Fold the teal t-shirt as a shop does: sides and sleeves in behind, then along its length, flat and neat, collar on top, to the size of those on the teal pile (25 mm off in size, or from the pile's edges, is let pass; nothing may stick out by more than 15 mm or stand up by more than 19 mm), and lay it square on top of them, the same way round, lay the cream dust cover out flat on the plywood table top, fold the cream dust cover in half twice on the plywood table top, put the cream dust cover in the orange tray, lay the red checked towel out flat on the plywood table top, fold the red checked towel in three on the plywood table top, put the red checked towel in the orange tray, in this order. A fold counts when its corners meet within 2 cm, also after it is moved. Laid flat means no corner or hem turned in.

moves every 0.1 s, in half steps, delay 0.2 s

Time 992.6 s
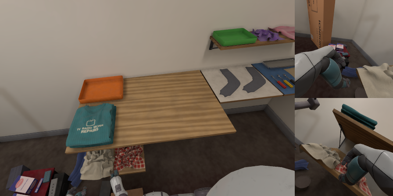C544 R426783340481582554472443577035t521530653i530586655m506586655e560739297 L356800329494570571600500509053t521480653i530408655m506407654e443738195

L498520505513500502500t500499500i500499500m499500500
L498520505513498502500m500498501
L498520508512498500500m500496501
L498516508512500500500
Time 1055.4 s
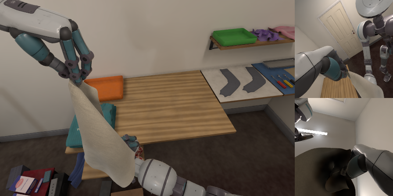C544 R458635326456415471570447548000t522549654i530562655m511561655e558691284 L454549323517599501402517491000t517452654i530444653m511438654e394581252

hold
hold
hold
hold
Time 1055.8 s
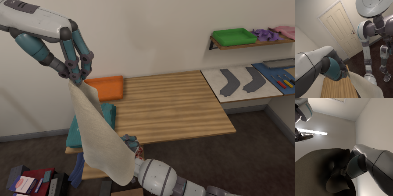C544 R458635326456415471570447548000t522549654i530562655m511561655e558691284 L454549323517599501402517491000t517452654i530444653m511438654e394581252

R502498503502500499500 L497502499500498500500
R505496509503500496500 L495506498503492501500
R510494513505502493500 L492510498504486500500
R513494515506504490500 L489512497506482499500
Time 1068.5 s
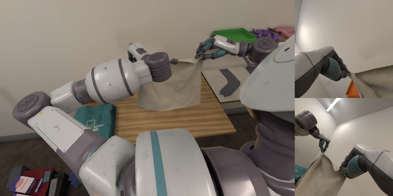C544 R556600424431564533442423528000t522550654i530563655m511561654e705584339 L475600418463577553544564437000t518452654i530443653m511438655e398597338

hold
hold
hold
hold
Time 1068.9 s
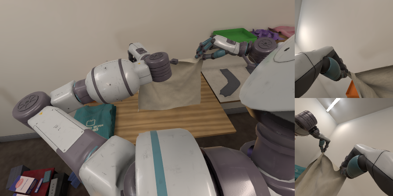C544 R556600424431564533442423528000t522550654i530563655m511561654e705584339 L475600418463577553544564437000t518452654i530443653m511438655e398597338

hold
hold
hold
hold
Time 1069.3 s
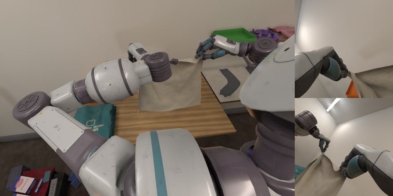C544 R556600424431564533442423528000t522550654i530563655m511561654e705584339 L475600418463577553544564437000t518452654i530443653m511438655e398597338

hold
hold
hold
hold
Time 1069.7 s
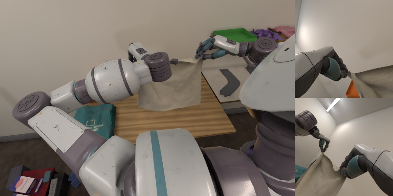C544 R556600424431564533442423528000t522550654i530563655m511561654e705584339 L475600418463577553544564437000t518452654i530443653m511438655e398597338

hold
hold
hold
hold
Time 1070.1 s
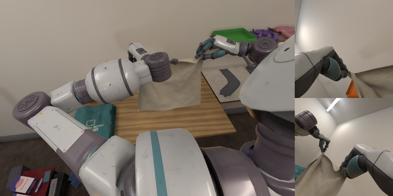C544 R556600424431564533442423528000t522550654i530563655m511561654e705584339 L475600418463577553544564437000t518452654i530443653m511438655e398597338

hold
hold
hold
hold
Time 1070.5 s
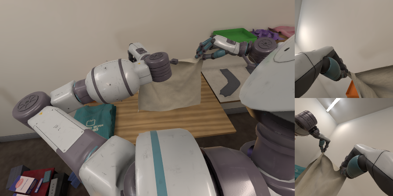C544 R556600424431564533442423528000t522550654i530563655m511561654e705584339 L475600418463577553544564437000t518452654i530443653m511438655e398597338

hold
hold
hold
hold
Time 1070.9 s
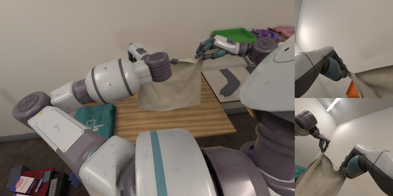C544 R556600424431564533442423528000t522550654i530563655m511561654e705584339 L475600418463577553544564437000t518452654i530443653m511438655e398597338

hold
hold
hold
hold
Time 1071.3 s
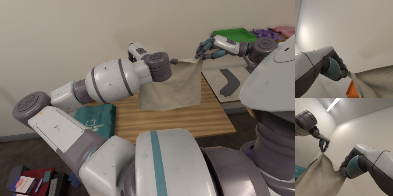C544 R556600424431564533442423528000t522550654i530563655m511561654e705584339 L475600418463577553544564437000t518452654i530443653m511438655e398597338

hold
hold
R500506500 L500506500e498486501
R499524503497500499500e501512506 L499526503497500499500e491474505
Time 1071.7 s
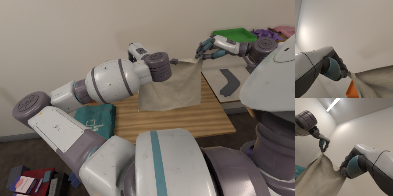C544 R556600424431564533442423528000t522550654i530563655m511561654e705584339 L475600418463577553544564437000t518452654i530443653m511438655e398597338

R499548503e503526510 L499548503e488474511
R499562503e504538511 L499560503497500499500e488480516
R501556502e507544508 L501556502e490480515
R502544499e506540506 L500544500e493482513
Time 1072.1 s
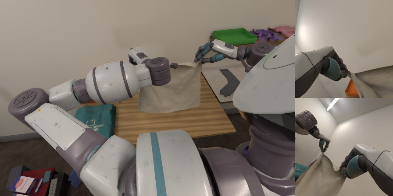C544 R556609425431565532441424529000t522550654i530563655m511561654e705589341 L475609418463578552544563436000t518452654i530443653m511438655e396593340

R503538496501500502500e505538504 L500538496e496490509
R500528496e505530504 L499528494500500500500e498498508
R499512498503500501500e504518503 L500512496e497502506
R500500500 L499500498503500501500e499500503
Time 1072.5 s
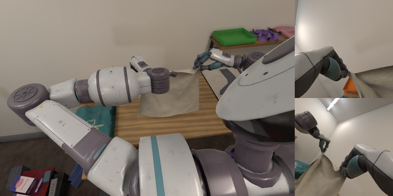C544 R556617425431565532442424528000t522550654i530563655m511561654e706597342 L475617418464577552544564436000t518452654i530443653m511438655e395591342

hold
L500496500500500500500
hold
R500504500
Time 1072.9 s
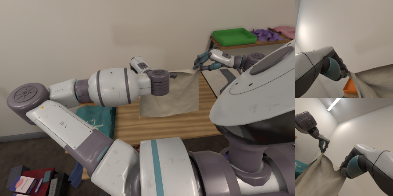C544 R556617424431564533442423527000t522550654i530563655m511561655e707597342 L474617417463577553543564437000t518452654i530443653m511438655e395590342

hold
hold
hold
hold
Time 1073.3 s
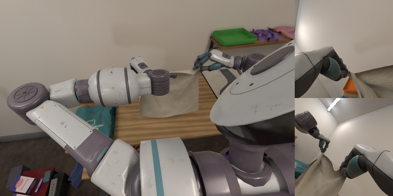C544 R556617425431564533442423528000t522550654i530563655m511561655e707597342 L475617418463577553544564437000t518452654i530443653m511438655e395590342

hold
R500508504498502501500 L499508503500502500500
R500514509494504501500 L497514506500504500500
R502524515489506501500 L495522512500506500500
R500528521486508503500 L494526517502510499500
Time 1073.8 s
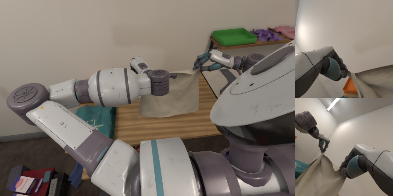C544 R556618425431564532443424529000t522550654i530563655m511561655e706598343 L474618418464577553543564436000t518452654i530443653m511438655e394591342

R501538527482510505500 L493536520502512499500
R501542531482512505500 L492538523503514501500e484518472
R502544533481514506500 L493540525503514501500e484514472
R501542534481512506500 L494538526502514499500
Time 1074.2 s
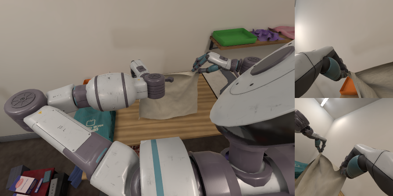C544 R556625430431566529447426541000t522550654i530563655m511561655e705602345 L473625422468576556538565434000t518452654i530443653m511438655e392595337

R499540535482512505500 L495538528502512499500
R496542534483510503500 L494542531500512500500
R497540536484510504500 L495540532502512499500
R498536538486510503500 L495538535502512499500
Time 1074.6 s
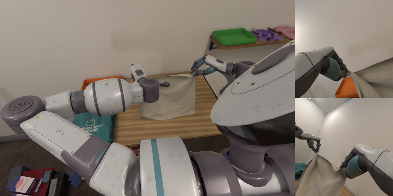C544 R556634437430567526454430555000t522550654i530563655m511561655e703607349 L472633428472576559532565431000t518452654i530443653m511438655e389598333

R497540536486510503500 L496538534502512499500e493514488
R496534539486510503500 L496536537503512501500e495508491
R496538539484510504500 L496538537503510501500
R496536539486510503500 L495538540502510499500
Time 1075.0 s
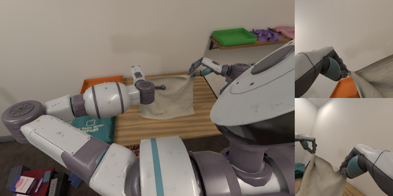C544 R555642444430567523459435564000t522550654i530563655m511561655e700611353 L472640435477575562527566430000t518452654i530443653m511438655e388601332

R497538540486510503500 L495540540502512499500
R496536541486508503500 L495536540502512499500
R497534540486510503500 L495536540502510499500
R495534540486510503500 L495536540502510499500e503504505
